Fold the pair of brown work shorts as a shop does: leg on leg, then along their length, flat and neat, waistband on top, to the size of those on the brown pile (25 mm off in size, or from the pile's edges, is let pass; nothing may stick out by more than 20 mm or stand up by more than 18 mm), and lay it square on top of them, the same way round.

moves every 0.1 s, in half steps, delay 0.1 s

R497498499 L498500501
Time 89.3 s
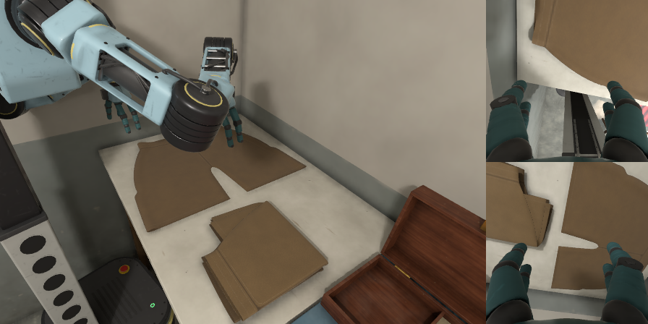C535 R485601433500600500428500570112t519434631i519566631m481566631r481434631e479552357 L399618476500600500572500430112t519566631i519434631m481434631r481566631e334589445

B500496498
B498486494
R499500498 B497473489
B495461485
B494453481
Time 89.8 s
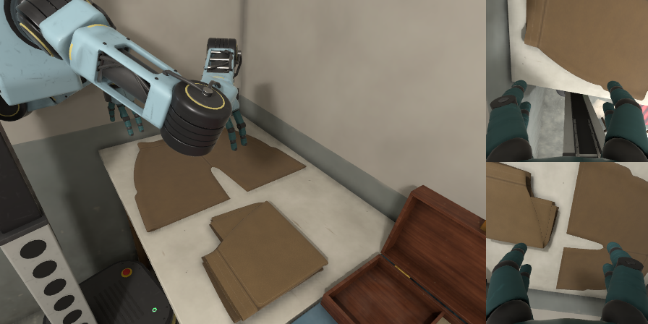C535 R489601426500600499430501571112t519434631i519566631m481566631r481434631e482552351 L404618471500600499570500429112t519566631i519434631m481434631r481566631e339589441

L503498491 B493449480
B494450480
B494456482
B496465486
B497477491
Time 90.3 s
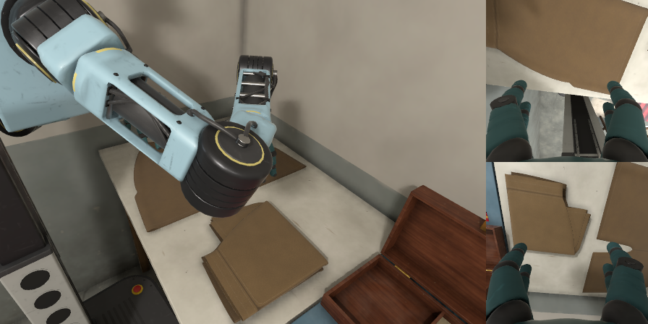C535 R506602395499600500435499576112t519434631i519566631m481566631r481434631e493552323 L425618446499600500565501424112t519566631i519434631m481434631r481566631e356589423

L494500506
hold
hold
hold
hold
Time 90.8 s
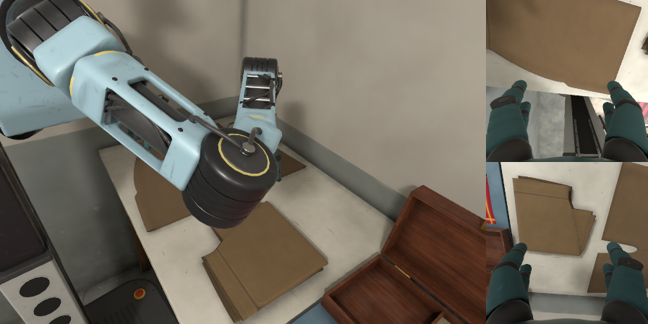C535 R507601392500600500436500577112t519434631i519566631m481566631r481434631e495552317 L426618444500600500564500423112t519566631i519434631m481434631r481566631e359589419

hold
hold
R496498501
hold
hold
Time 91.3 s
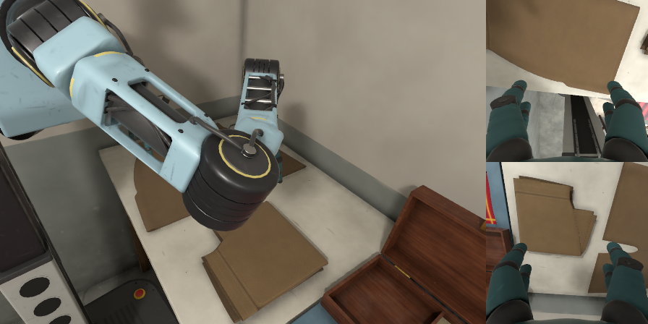C535 R508601391500600500436500577112t519434631i519566631m481566631r481434631e495552317 L427618443499600500564500423112t519566631i519434631m481434631r481566631e360589418

hold
hold
R482504502500508500500t500507500i500493500m500493500r500507500 L493500511500508500500t500493500i500507500m500507500r500493500e502500499
R465508508500516500500t500512500i500488500m500488500r500512500 L489502525500516500500t500488500i500512500m500512500r500488500e501500502
R447512511500522500500t500511500i500489500m500489500r500511500 L485502537500522500500t500488500i500512500m500512500r500488500e500502506
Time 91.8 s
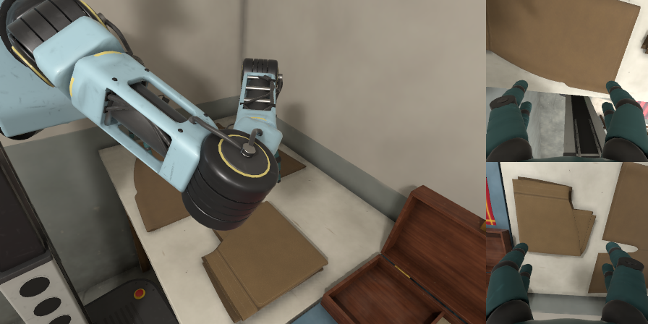C535 R507602392500600500438500578108t519438631i519562632m481562632r481438632e495552317 L427618444499600500562500422109t519562631i519437631m481437631r481563631e360589418

R441514513500526500500t500511499i500489499m500489499r500511499 L484502541500526500500t500489500i500511500m500511500r500489500e499504511
R435516513500528500500t500511500i500489500m500489500r500511500 L481504544500528500500t500489500i500511500m500511500r500489500e499504515
R433520514500532500500t500511500i500489500m500489500r500511500 L482506546500532500500t500489500i500511500m500511500r500489500e497506518
R429522515500534500500t500512500i500488500m500488500r500512500 L480506549502534499500t500489500i500511500m500511500r500489500e494506525
R427524516500536500500t500512500i500489500m500489500r500511500 L481508551502536499500t500489500i500511500m500511500r500489500
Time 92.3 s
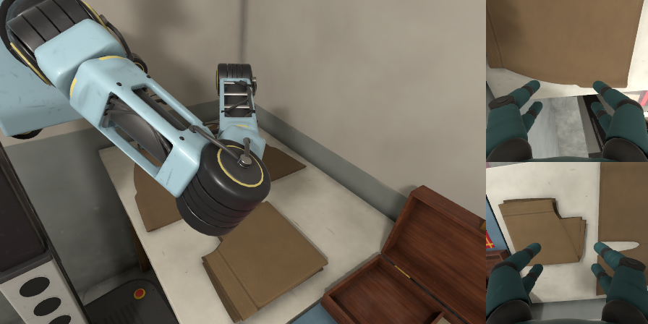C535 R492606395500600500458500591069t519458631i519543631m481543631r481456631e492558319 L423619454499600500542500409070t519542631i519456631m481456631r481544631e359590422

R425524515500538500500t500506500i500489500m500489500r500511500 L480510555502538499500t500490500i500511500m500511500r500489500
R423528515500540500500t500505500i500495500m500495500r500505500 L479512556500540500500t500495500i500504500m500504500r500496500
R423530515500540500500t500503500i500495500m500495500r500505500 L479514556500540500500t500497500i500505500m500505500r500495500
R425532515500542500500t500507499i500492499m500492499r500508499 L479514556500542500500t500497499i500504499m500504499r500496499
R425532515501542502500t500501500i500497500m500497500r500503500 L479516556500542500500t500491498i500513498m500513498r500487498
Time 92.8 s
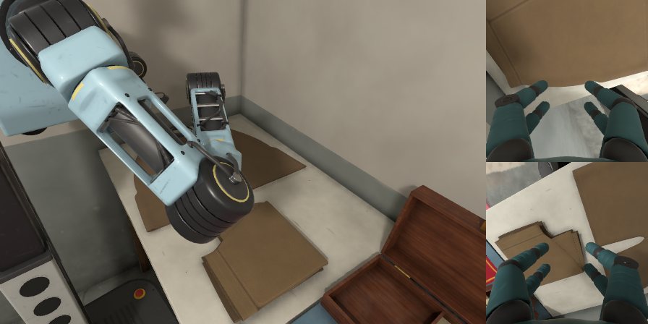C535 R477612398500600500484501599051t519467631i519534631m481534631r481466631e488566323 L420622465499600500516500401051t519533631i519465631m481465631r481535631e357591430

R427534514501544502500 L478518554500544500500t500497499i500504499m500504499r500496499
R429536513502544499500i500502500m500502500 L479522551499544498500t500502500i500499500m500499500r500501500
R432538512502544499500r500499500 L481522551501546497500t500505501
R434540510500544500500 L480524549502544499500
R438540510500544500500 L482526546502544499500
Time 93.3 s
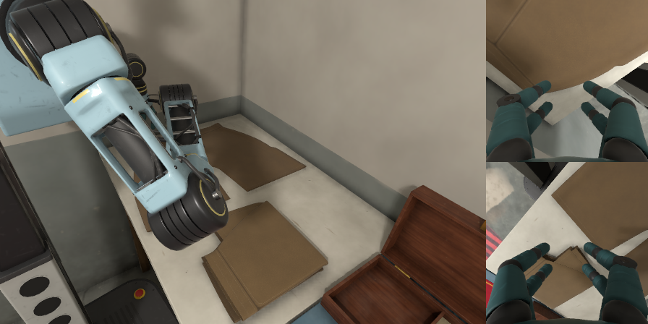C535 R462620401500600500518500598048t519468631i519532631m481532631r481469631e480576327 L415626477500600500481500402046t519531631i519469631m481469631r481531631e351591441

R442540509500544500500 L483528544500544500500
R446542508502544499500 L482528542500544500500
R449542506502542499500 L484528539500542500500
R453540505502542499500 L485528537499540498500
R457540504500540500500 L485528532499540498500
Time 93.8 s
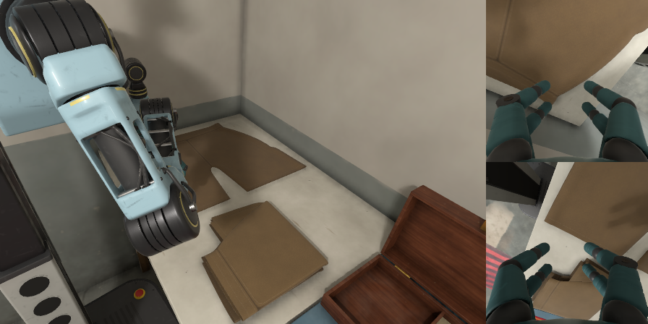C535 R450630403500600500550500587048t519468631i519532631m481532631r481468631e470583330 L412633487499600500450499413048t519532631i519468631m481468631r481532631e346589450

R461540503500538500500 L487528530500538500500
R465538503500536500500 L488528527502536499500
R467536503502534499500 L489528525502534499500
R473534501502532499500 L491526522501532497500
R475532500502528499500 L492526520500528500500
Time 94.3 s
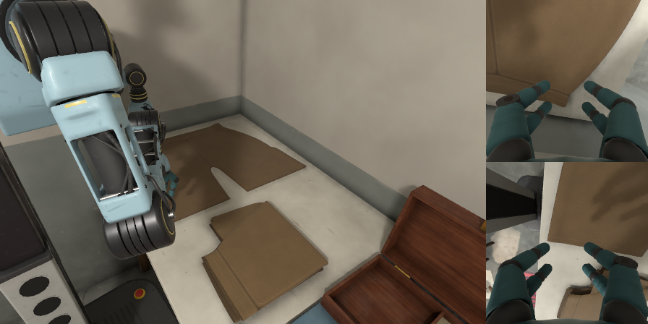C535 R442639404500600499574500567048t519468631i519532631m481532631r481468631e459587330 L409640494500600500426500433048t519532631i519468631m481468631r481532631e342586458

R478530499500524500500 L492522515500526500500
R483526499500522500500 L494520513500522500500
L494512508
R496506499
R499500498502502499500 L498500501502502499500
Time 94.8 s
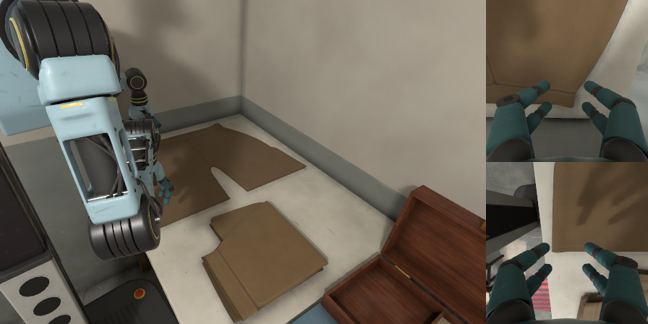C535 R438644405500600499583500556048t519468631i519532631m481532631r481468631e454589330 L408644497500600499417499444048t519532631i519468631m481468631r481532631e341585460

R499500498
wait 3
L499498496
R499500496
hold
hold
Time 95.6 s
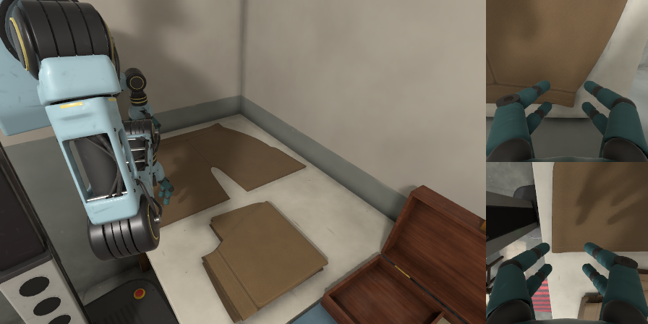C535 R438644404500600500583500556048t519468631i519532631m481532631r481468631e454588330 L408644497500600500417500444048t519532631i519468631m481468631r481532631e341585460

hold
R497502497 L496502499
R494506496 L491506503
R492516494 L484514508
R491522492 L477522512
R491530492 L475530515
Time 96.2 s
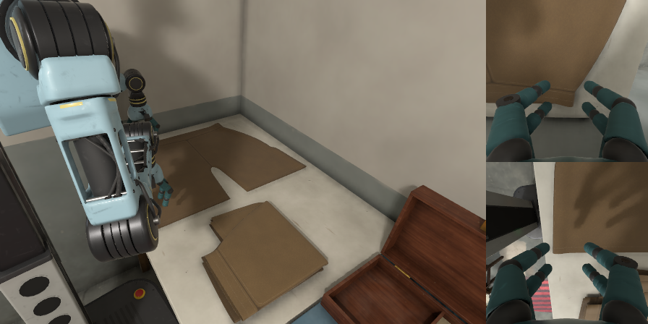C535 R438646404501600500583500556048t519468631i519532631m481532631r481468631e454588330 L406646498500600500417500444048t519532631i519468631m481468631r481532631e340584460

R491536492 L475536515
R491540492 L479540511
R494542494 L480542509
R494540494 L485540507
R496538495 L491536503
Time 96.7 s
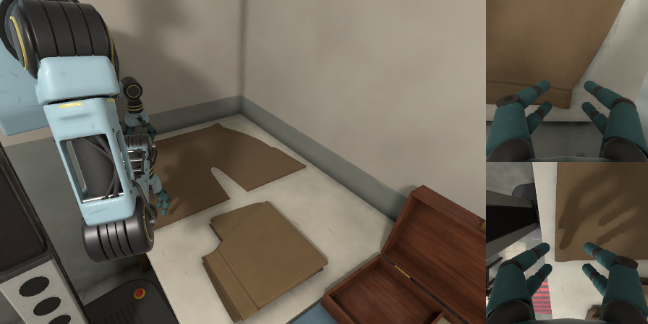C535 R436654403501600499583500556048t519468631i519532631m481532631r481468631e452589329 L401654501500600500417500444048t519532631i519468631m481468631r481532631e339584460

R497530497 L496528501
R499522498 L499520498
L499510498
L499504498
hold
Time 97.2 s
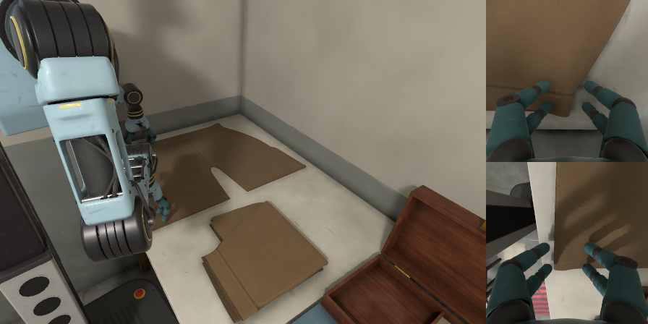C535 R435660403501600500583500556048t519468631i519532631m481532631r481468631e451589330 L401660502500600500417500444048t519532631i519468631m481468631r481532631e340584460

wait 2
R497502499 L499502498
R498506501 L499504498
R496508501 L499506498
R499508503 L499506498
R498504501
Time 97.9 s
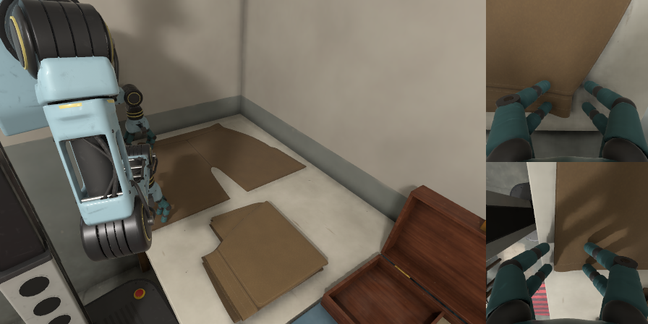C535 R435661403500600500583500556048t519468631i519532631m481532631r481468631e451589330 L401661502500600500417500444048t519532631i519468631m481468631r481532631e340585460

hold
hold
R499502498 L499500498
R499504498 L499502498
R499504498 L499504498
R499504498 L499504498
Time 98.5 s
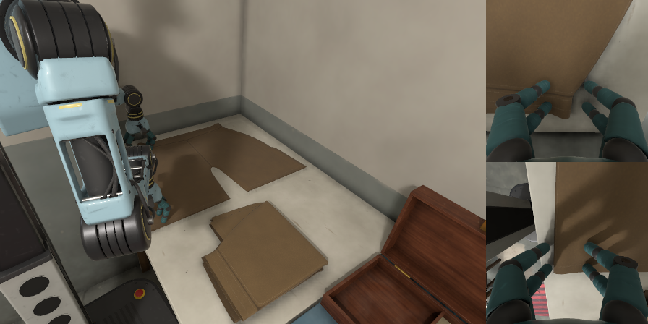C535 R435662403501600500583500556049t519468631i519532631m481532631r481468631e451589331 L400661502500600500417500444048t519532631i519468631m481468631r481532631e341585460

Lm500499501
hold
hold
R502502499t500505500i500495500m500495500r500505500 L502502499t500495500i500505500m500505500r500495500
R504502501 L504502501
R505502503t500505500r500505500 L505502503t500495500m500505500
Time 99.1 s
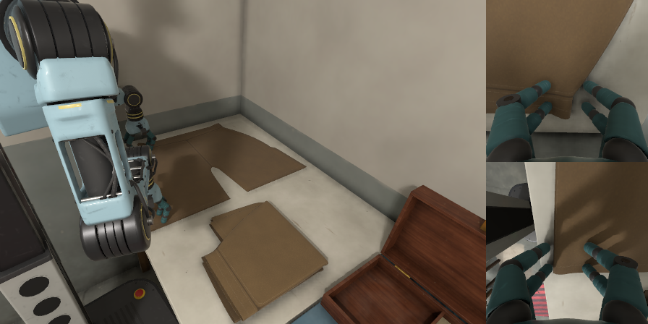C535 R435662403501600500583499556045t519470631i519531631m481531631r481470631e451589331 L401662502500600501417501444044t519530631i519470631m481469631r481530631e341585460

R505502503t500505500i500495500m500495500r500505500 L505502503t500495500i500505500m500505500r500495500
R504502501t500505500i500495500m500495500r500506500 L504502501t500495500m500505500
R504502501t500505500i500495500m500495500r500506500 L504502501t500495500i500504500r500496500
R505502503t500505500i500495500m500495500r500506500 L504502501t500495500i500504500m500504500r500496500
R505502503t500505500i500495500m500495500r500506500 L505502503t500495500i500504500m500504500r500496500
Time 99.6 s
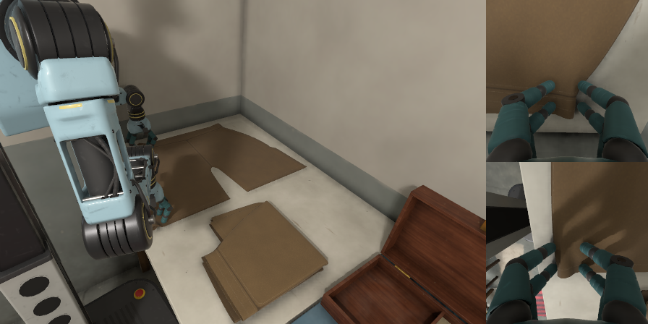C535 R436662404501600500583499556032t519478631i519526631m481526631r481478631e451589331 L402662503500600501417501444031t519522631i519475631m481475631r481524631e342585460

R505502503t500505500i500495500m500495500r500506500 L505502503t500495500i500504500m500504500r500496500
R504502501t500505500i500495500m500495500r500506500 L504502501t500495500i500504500m500499500r500496500
R504502501t500506500r500506500 L504502501t500495500i500504500r500496500
R504502501t500506500i500496500m500495500r500506500 L505502503t500495500i500504500r500496500
R504502501t500506500i500495500r500506500 L505502503t500495500i500499500r500496500
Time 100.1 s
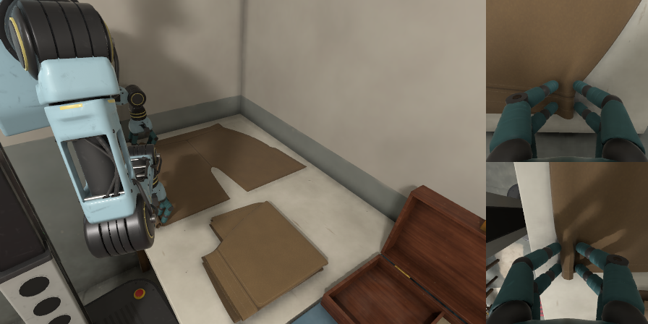C535 R438662405501600500583499556019t519486631i519520631m481520631r481486631e452589332 L403662503500600500417500444019t519515631i519480631m481478630r481519631e343585461

R505502503t500506500m500495500r500506500 L505502503t500495500m500498501r500496500
R505504503t500506499i500496500m500495500r500506499 L507502502t500494500r500496500
R505504503t500506499i500495500m500495500r500507499 L507502502t500494500r500501500
R507504502t500506499m500495500r500507499 L507502502t500494499
R507504502t500506500i500495500m500495500r500506500 L505504503t500494499
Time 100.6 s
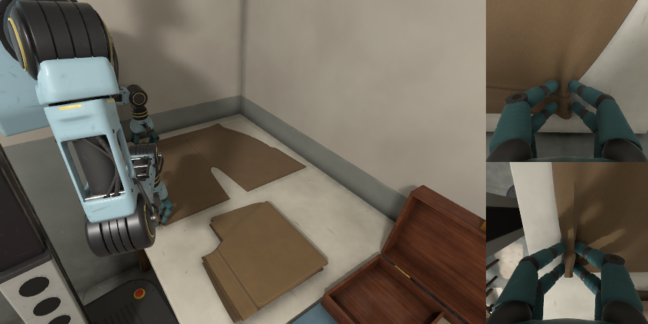C535 R439662406501600500583499556008t519492631i519516631m481516631r481493631e452590332 L404662504500600500417500444013t519508632i519479631m481477631r481515631e344585462

Rt500506500i500495500m500495500r500505500 L505502503t500494499
Rt500501499i500495500m500495500r500505499 Lt500495500
R502504499i500499500m500494500r500503499 Lt500497498i500505499m500504499r500494498
Rt500505498i500498499m500497499r500504498 Lt500489493i500519493m500519494r500480492
Rt500514494i500485493m500485493r500517491 Lt500482488i500531485m500530486r500470484
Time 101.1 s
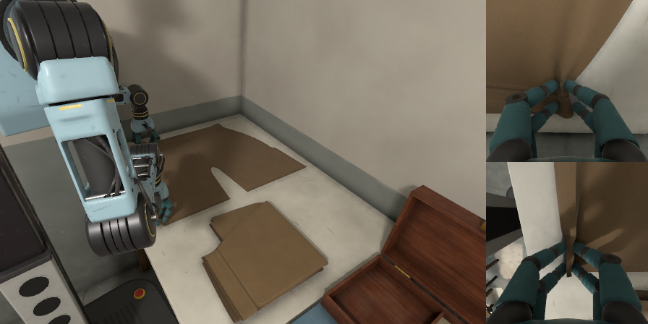C535 R439661406501600500583499556005t519493632i519514632m481513632r481494633e452590333 L405662504500600500417500444006t519502630i519481630m481479630r481514630e345586462

Rt500521489i500473486m500473485r500529482 Lt500481488i500531483m500530484r500472483
Rt500525485i500465479m500466478r500536474 Lm500523487r500478486
Rr500535474
L500502500
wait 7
R502494499 L500496500
R504484501 L500488500
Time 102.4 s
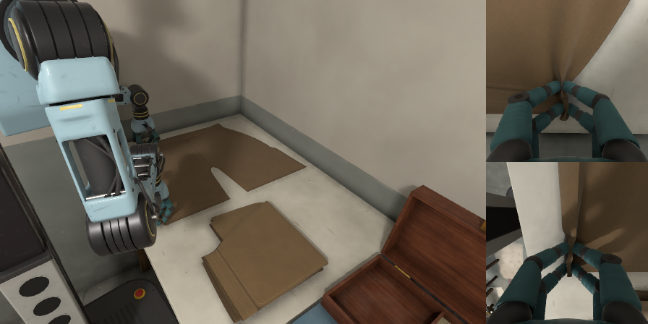C535 R439661406501600500583499556000t519497631i519513631m481512631r481496632e452590333 L405662505500600500417500444000t519500629i519484629m481489627r481505627e345586462

R507468502e514498497 L503480501
R510456505 L507472502
R515444508 L510464505
R521436512 L513460508
R527428516 L516456509
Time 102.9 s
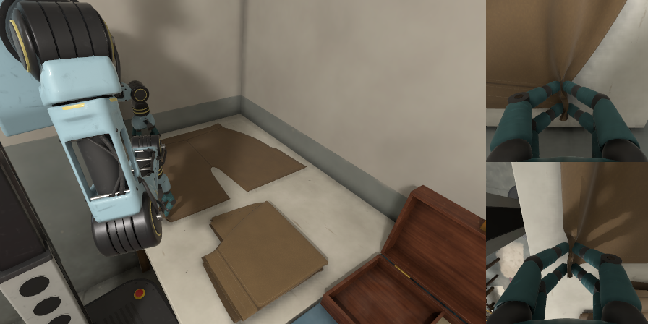C535 R441654407501600500583500556000t519497631i519513631m481512631r481496632e455589333 L406657505500600500417500444000t519500629i519484629m481489627r481505627e345585463

R529424518 L516454511
R532424519 L518452511
R532424521 L519454513
R535428524 L522456514
R538430525 L524456515
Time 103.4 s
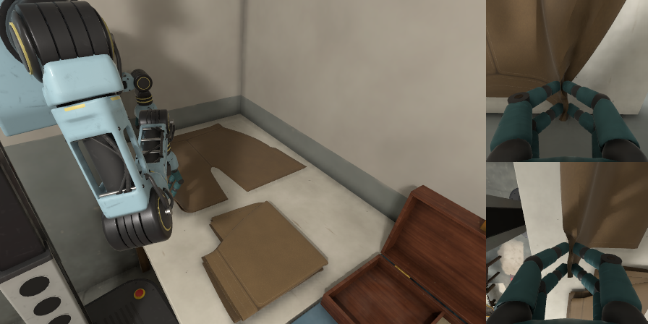C535 R448636412500600500583500556000t519497631i519513631m481512631r481496632e459589337 L410647508500600500417500444000t519500629i519484629m481489627r481505627e347584467

R542434526 L527458516
R546436529 L528460516
R548440530500500500500 L529464518
R548444530e530490547 L529466518
R547448528e536486545 L529466518
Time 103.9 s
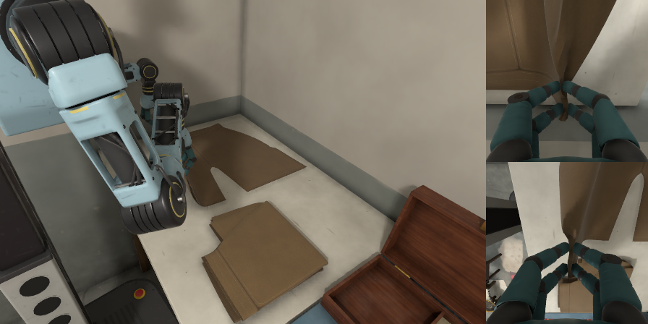C535 R458622419500600500583500556000t519497631i519513631m481512631r481496632e464589347 L417638512500600500417500444000t519500629i519484629m481489627r481505627e353584471

R546450529e550478542 L527468516
R542454526e559472537 L526470515
R539460523e559470531 L523476513
R526474515e540478520 L515484508
hold
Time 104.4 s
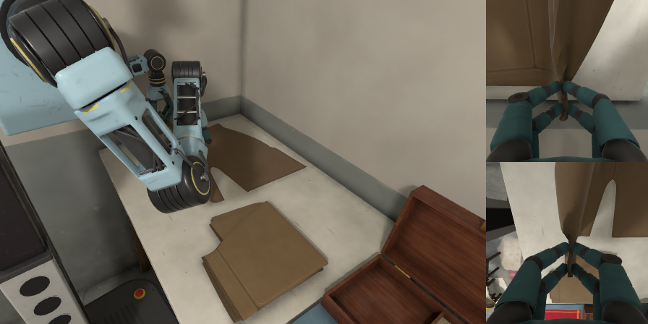C535 R467613425500600500583500556000t519497631i519513631m481512631r481496632e473584353 L422632516500600500417500444000t519500629i519484629m481489627r481505627e358583474

L500496500
hold
hold
hold
hold
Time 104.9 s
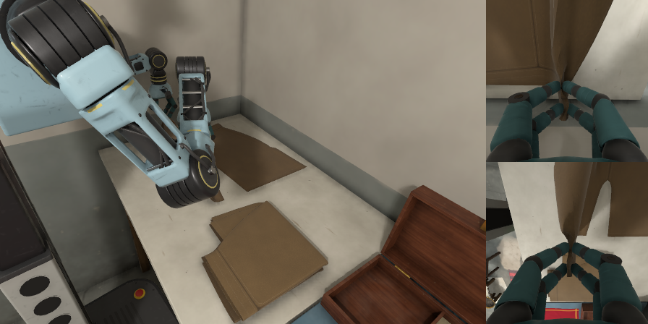C535 R469611426500600500583500556000t519497631i519513631m481512631r481496632e475583354 L423631517500600500417500444000t519500629i519484629m481489627r481505627e359582475

hold
hold
hold
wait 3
R512490504e511492509 L505492503
R523480513e525482517 L513486508
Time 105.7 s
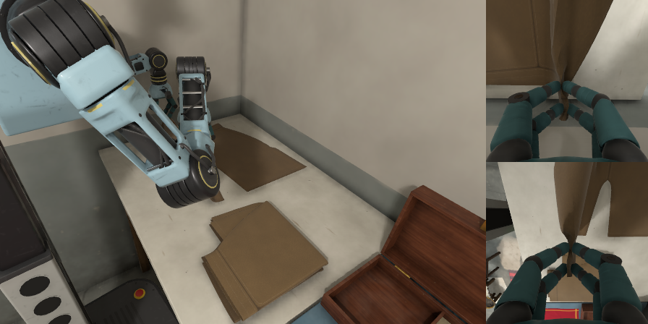C535 R469611426500600500583500556000t519497631i519513631m481512631r481496632e475583354 L423631517500600500417500444000t519500629i519484629m481489627r481505627e359582475

R542470526e535472528 L526480515
R554466535e546462535 L534478520
R562464540e554450537 L537478523
R564466540e559442533 L540480525
R566470541e559436531 L540482525
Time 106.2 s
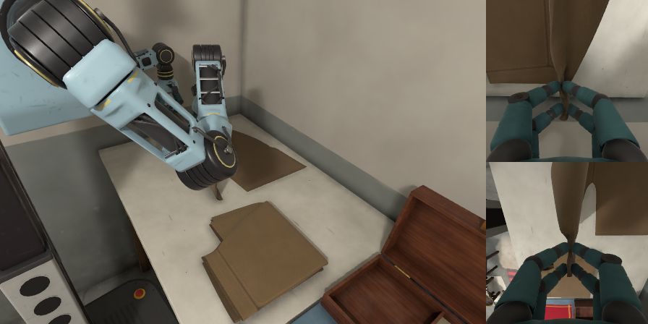C535 R481604434500600499583500556000t519497631i519513631m481512631r481496632e486574362 L430627522500600500417500444000t519500629i519484629m481489627r481505627e367580479

R566476541e554434530 L540484525
R569482542e548432530 L541486527
R570486544e541434533 L542488526
R572490545e525446536 L543492528
R572496545e511458540 L542496526
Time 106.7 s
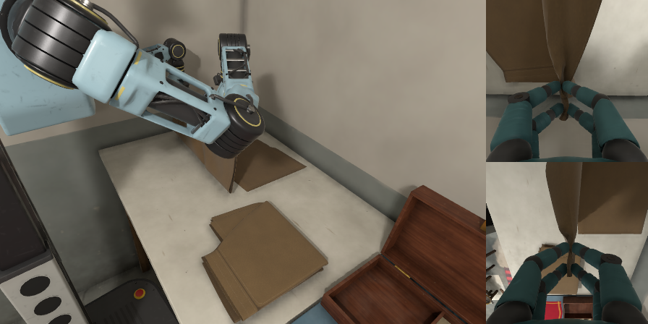C535 R494601443500600499583501556000t519497631i519513631m481512631r481496632e495562367 L439625527500600500417499444000t519500629i519484629m481489627r481505627e376576482

R572504545 L542500526
R570508544 L542504526
R563512538 L537504523
R553512533 L532504519
R534510518 L518502511
